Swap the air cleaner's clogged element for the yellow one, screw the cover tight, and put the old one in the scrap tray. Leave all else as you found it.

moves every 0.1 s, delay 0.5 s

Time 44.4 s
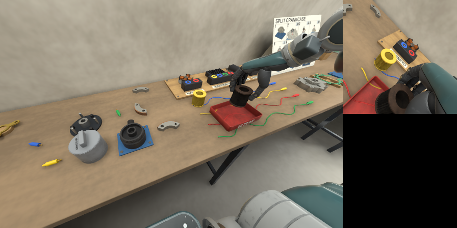C545 R563561333498600500444499583049t515517624i521581625m504581625r487574621l472577609e619568268 E480545

R499499499
hold
hold
R499499500
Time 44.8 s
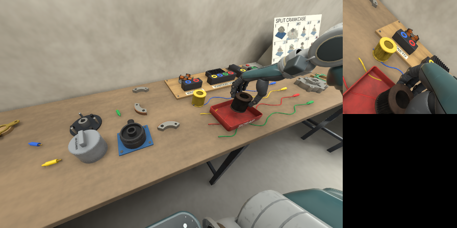C545 R565567334499600500446500584049t515517624i521581625m504581625r487574621l472577609e620570266 E480545

hold
hold
R499499499
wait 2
R499507499
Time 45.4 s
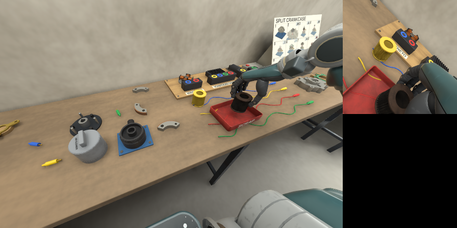C545 R565567334500600500446499584049t515517624i521581625m504581625r487574621l472577609e620570266 E480545

R499515499
R499520498
R499519498
R499516499
R499511499t500514498i499492500m501494499e499510495
R499506499
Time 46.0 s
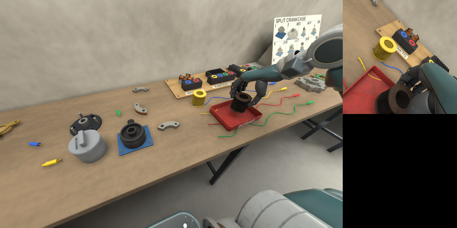C545 R565569334500600500446500584049t515517624i521581625m504581625r487574621l472577609e620571265 E480545

hold
hold
hold
hold
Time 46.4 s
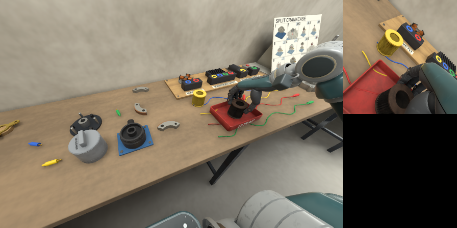C545 R564576334500600501446499584049t515517624i521581625m504581625r487574621l472577609e620574261 E480545

Rt501513499m501495500
R500502500t500506500i500497500m500498500
R500501499t500500499i500501500m499500500
Rt500499500i500501500m500501500r500501500l500501500
R499500499t500499500i500502500m500502500r500502500l500502500
R499497500t500498500i500502500m501502500r500503500l500503500
R499489499t500497500i500504500m500504500r500505500l500505500
R498479500t500489500i500509500m500509500r500515500l501510500
R494470502500497500500t500487500i500511500m500511500r500517500l501512499
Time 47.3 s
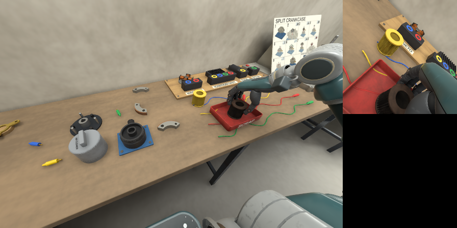C545 R565576334499600501446499584052t515515624i521582625m503582625r487574621l472577609e620575262 E480545

R487467506500492500500i500506500m500507500
R473475514500483500500m500502500l500506498
R459487521500475500500
R448496527500468500500
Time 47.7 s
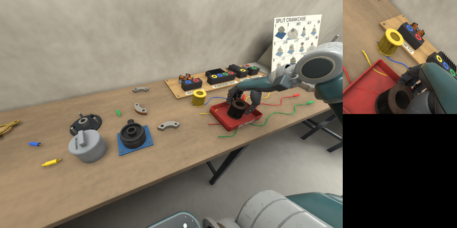C545 R565574334500600500446500584059t515512624i521586625m504585625r487579622l472582610e620573263 E480545

R444499530500465501500
R448500528500468501500
R456502523501473501500e477466533
R471507514501482501500e484479520
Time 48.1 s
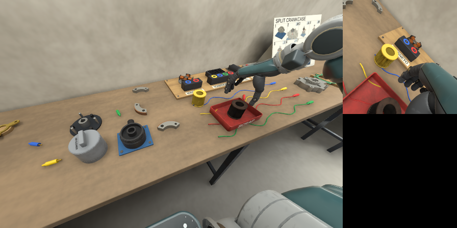C545 R557563338500600500433500574079t514500624i521594625m504594625r487594622l473593608e618560274 E480545

R485510506501490501500
R495509501
hold
hold
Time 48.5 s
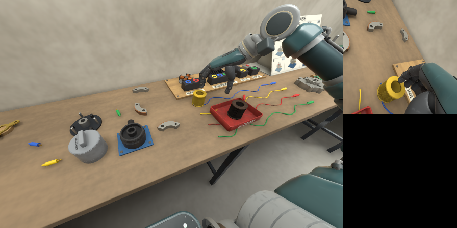C545 R537563349500600499408500538079t514500624i521594625m504594625r487594621l473595607e610543289 E480545

hold
R498504502t501507500i500495500m500495500r500495500l500495502
R497511504
R497519504t500506500i500495500m500495500r500495500l500495501
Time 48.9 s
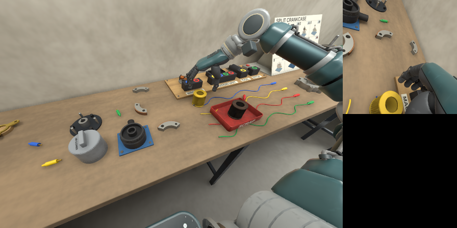C545 R531566352499600500403499526079t514500624i521594625m504594625r487594621l473595607e608541291 E480545

R498524501t500506500i500495500m500495500r500495500l500495501
R499522499t500506500i500495500m500495500r500495500l500496500
R500516498t500505500i500495500m500495500r500495500l500495500
R500508498t500504500i500495500m500495500r500495500
